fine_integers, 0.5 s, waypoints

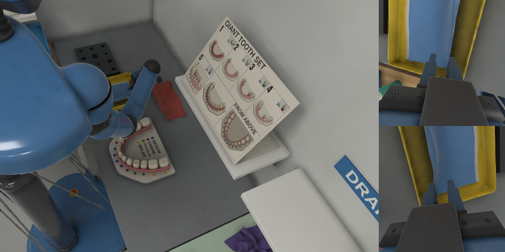R 519 75 62, -17 43 -88, 43 84 33, 24. L 332 168 63, 43 13 -89, -42 -85 -33, 24. Base. Camera -205 -684 1252, 51 28 -81, 61 -79 10
51904,7472,6174,-5732,-27611,-5861,2364,33243,16826,6282,-27434,7300,-5795,2361,0,0,0

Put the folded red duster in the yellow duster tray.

51858,7469,8148,-6180,-27939,-6202,2364,33268,16829,8288,-27212,7600,-5889,2361,0,0,0
